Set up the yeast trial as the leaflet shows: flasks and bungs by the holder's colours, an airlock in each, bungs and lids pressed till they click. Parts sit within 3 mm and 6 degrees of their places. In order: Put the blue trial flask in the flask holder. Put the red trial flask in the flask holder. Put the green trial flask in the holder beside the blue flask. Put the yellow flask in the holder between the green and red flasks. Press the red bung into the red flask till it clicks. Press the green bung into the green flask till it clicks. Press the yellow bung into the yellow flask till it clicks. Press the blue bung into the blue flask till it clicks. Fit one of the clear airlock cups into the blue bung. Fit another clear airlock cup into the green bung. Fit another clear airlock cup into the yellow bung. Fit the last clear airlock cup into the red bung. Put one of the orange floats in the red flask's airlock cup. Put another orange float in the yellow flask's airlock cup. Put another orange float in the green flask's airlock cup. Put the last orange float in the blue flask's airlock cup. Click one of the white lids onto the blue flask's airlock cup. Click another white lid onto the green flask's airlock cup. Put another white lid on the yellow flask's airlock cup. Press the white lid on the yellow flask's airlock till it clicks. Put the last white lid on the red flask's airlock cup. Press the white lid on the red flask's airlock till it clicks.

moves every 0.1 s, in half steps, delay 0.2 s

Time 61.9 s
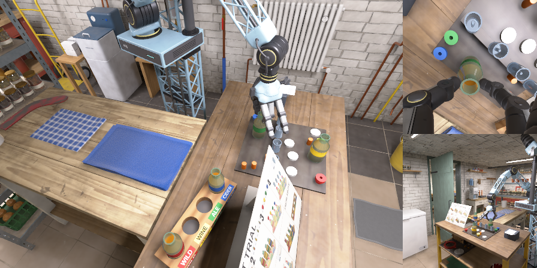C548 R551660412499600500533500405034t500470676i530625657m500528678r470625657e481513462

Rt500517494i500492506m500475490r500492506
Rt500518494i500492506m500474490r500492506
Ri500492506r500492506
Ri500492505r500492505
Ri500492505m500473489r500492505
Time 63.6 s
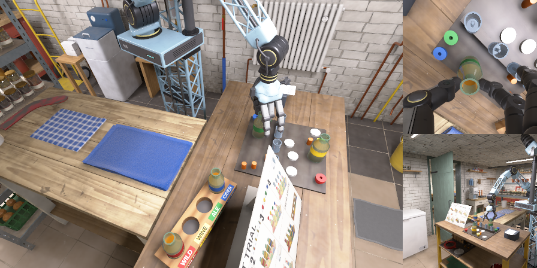C548 R551660412499600500533500405027t500474675i530594676m500524677r470595676e481513462

R451460477
R422464462
R403466450501500498500
R400470448
R400474445
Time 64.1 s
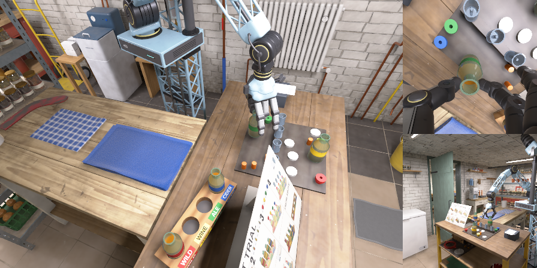C548 R539652406500600500533500405027t500474675i530594676m500524677r470595676e470506461

R399478442
R399480439
R399482439
R403484435
R406486432
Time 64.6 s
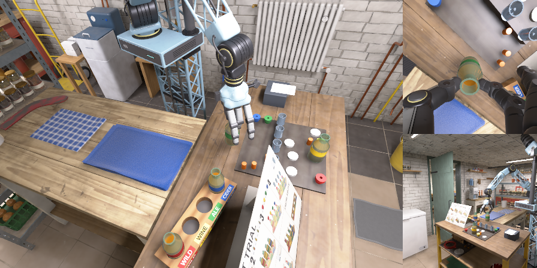C548 R513647391500600500533500406027t500474675i530594676m500524677r470595676e454502457

R410490427
R415492421
R420494415
R429496407
R443496401
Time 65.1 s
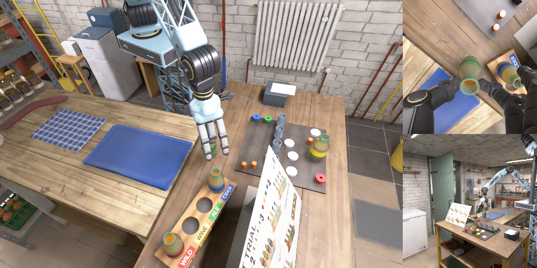C548 R490644372500600500533500406027t500474675i530594676m500524677r470595676e441505449

R460500394
R483502388
R506502386
R531500394
R544500409
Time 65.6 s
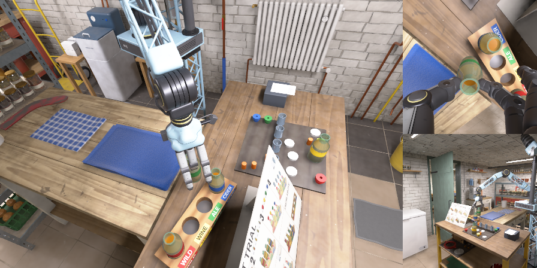C548 R479645345500600501533501405027t500474675i530594676m500524677r470595676e438522435

R541506437497498500500
R529508464
R515504486
hold
R500496503
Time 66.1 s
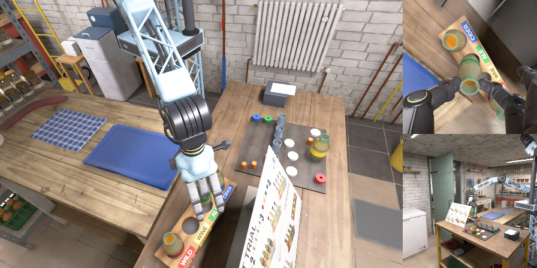C548 R488646327500600501533501406027t500474675i530594676m500524677r470595676e445539427

hold
hold
hold
R497510503
R497524503498500499500
